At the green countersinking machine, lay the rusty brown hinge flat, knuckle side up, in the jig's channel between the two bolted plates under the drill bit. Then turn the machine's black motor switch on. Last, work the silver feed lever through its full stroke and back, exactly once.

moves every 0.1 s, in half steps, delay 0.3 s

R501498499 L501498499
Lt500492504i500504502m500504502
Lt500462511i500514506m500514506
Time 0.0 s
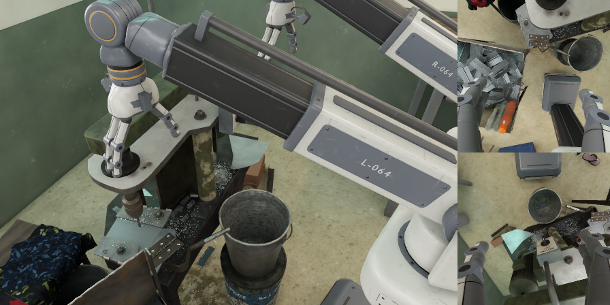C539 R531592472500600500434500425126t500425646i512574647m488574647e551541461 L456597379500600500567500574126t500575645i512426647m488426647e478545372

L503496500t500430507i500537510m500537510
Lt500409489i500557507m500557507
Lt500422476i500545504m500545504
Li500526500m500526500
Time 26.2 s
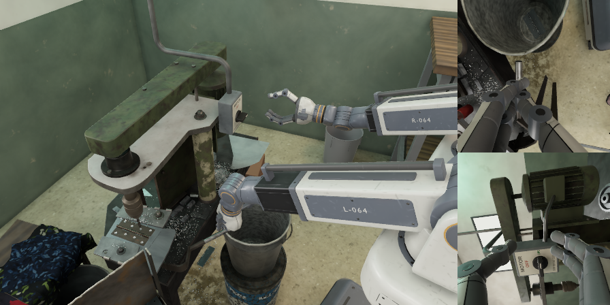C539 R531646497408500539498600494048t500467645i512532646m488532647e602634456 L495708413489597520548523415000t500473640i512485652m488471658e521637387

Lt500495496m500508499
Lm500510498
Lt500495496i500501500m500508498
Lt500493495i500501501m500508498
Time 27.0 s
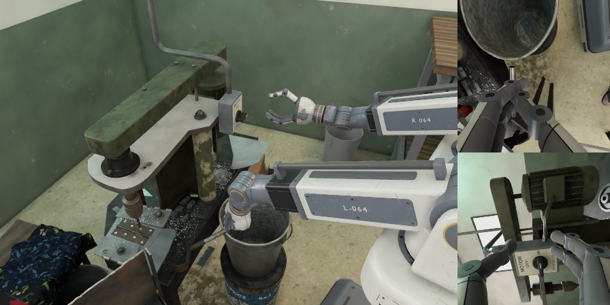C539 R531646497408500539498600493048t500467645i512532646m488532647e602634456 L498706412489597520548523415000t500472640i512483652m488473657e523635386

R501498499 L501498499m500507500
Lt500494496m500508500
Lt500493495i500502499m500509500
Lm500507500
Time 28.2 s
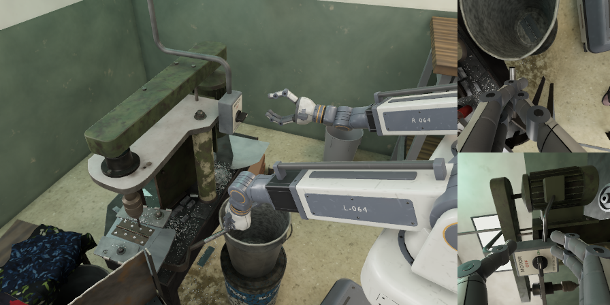C539 R531646497408500539498600493048t500467645i512532646m488532647e602634456 L499706412489597520548523415000t500473640i512483652m488473657e523636386

hold
hold
Lm500508500
Lt500494496
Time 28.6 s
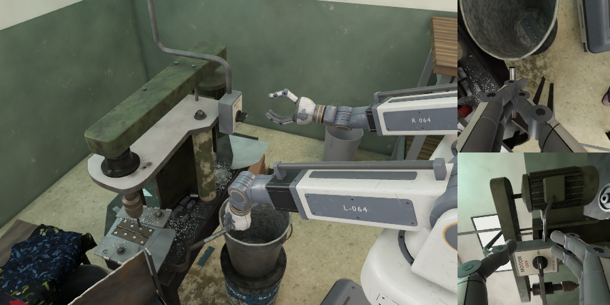C539 R531646497408500539498600493048t500467645i512532646m488532647e602634456 L499706412489597520548523415000t500473640i512483653m488474656e523636386

Li500502499m500508500
Lt500495496m500507500
Li500502499m500508500
Li500502499m500507499
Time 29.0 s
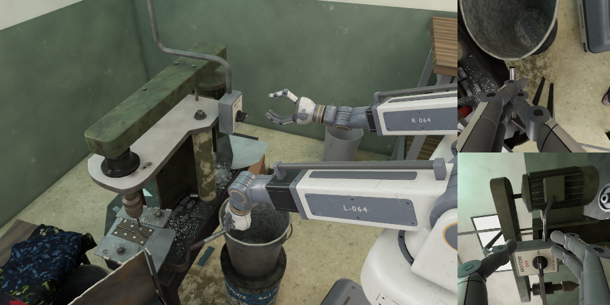C539 R531646497408500539498600493048t500467645i512532646m488532647e602634456 L499706412489597520548523415000t500473640i512483653m488473657e523636386

Lt500493495i500502500
Lt500492494
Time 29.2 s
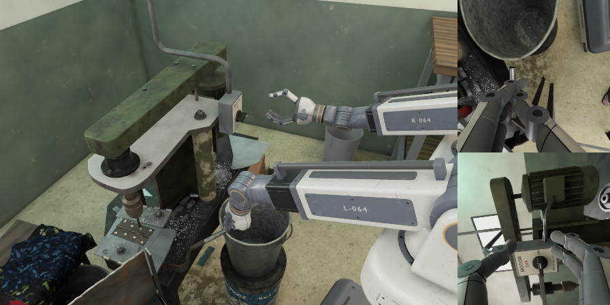C539 R531646497408500539498600493048t500467645i512532646m488532647e602634456 L499706412489597520548523415000t500473640i512483652m488472657e523636386

Li500502501
Li500502500m500508498
hold
hold
Lm500508499
Lt500493495m500507500
hold
Li500503499m500508500
Lt500494496m500509500
Lt500495496m500508500
Li500502499m500507500
hold
Lt500493495m500507499
Lt500492494i500502500m500507499
Li500502501
Lt500493494m500507498
hold
Lm500508498
Li500502499
hold
Lt500493495m500507500
Li500502499
hold
Lm500507500
Lt500493495
Li500502500
Lt500493494m500507499
Li500502501
Li500502500
Lm500507499
Lm500507498
hold
Li500502499m500508499
Lt500493495m500507500
hold
Lm500507500
Lt500492494m500508500
Lt500493495m500507500
Lt500492494i500502500m500507499
Lt500493494m500507499
Lt500492493i500502501
Lm500507498
Lt500493494i500502500
Lm500507498
hold
Lt500492494i500502499m500507499
Lm500507500
hold
Lt500493495i500502499m500507500
Lm500507500
Li500502499m500507500
hold
Lm500507499
Lt500493494i500502500m500506499
Lt500492493i500502501m500506499
Lm500507499
Lt500493494m500508498
Lm500507498
Lm500508498
Lt500492494i500502499m500506499
Lm500506500
hold
Li500502499m500507500
Lt500493495m500507500
Lm500507500
Li500502499m500507500
Li500502500
Lt500492493m500506499
Lt500493494
hold
Lm500507498
Lm500507498
hold
Lm500507499
Li500502499
Lm500507500
Lt500493495
Lm500507500
Lm500507500
Lt500493494i500502500
Lt500492493i500502501
Lt500493493m500507499
hold
Lt500492493m500507498
hold
Lt500490493i500502499m500507498
Lt500492494m500506499
Lt500491493
Lt500492494i500502499m500506500
hold
Lt500493495m500507500
Li500502499m500507500
Lt500493495m500508499
Lm500507499
hold
Lt500493494i500502500
Lm500508498
Lm500507498
Lt500493495
hold
Lm500507500
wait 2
Li500502499m500507500
hold
Li500502499m500508500
Lm500507499
Lt500493494i500502500
Li500502501m500507499
Lt500493493m500507499
Lt500493494m500508498
Lm500507498
Lt500492493
Lt500492494i500502499m500506499
hold
Lt500492494
Lt500493495m500507500
hold
Li500502499m500507500
Lt500493495m500507500
Li500502499m500507500
Li500502500
Lt500493494m500506499
Li500502501
Li500502500
Lm500507498
Lm500508498
Lt500493495m500507498
hold
Li500502499m500506499
Lm500507500
hold
Lt500493495m500507500
Lt500494495m500507500
Lt500493495m500507501
done
